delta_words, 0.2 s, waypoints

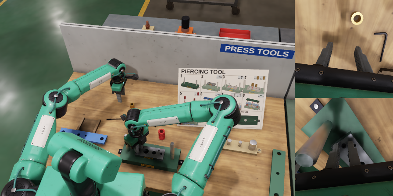R -110 1169 799, 1 100 0, 67 0 75, 18. L -210 1173 1140, 0 100 -1, -23 -1 -97, 47. Base. Camera 1231, -4 72 69, 100 6 0

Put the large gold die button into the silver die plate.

R right 0 L right 1 up 1 near 1 B500500500
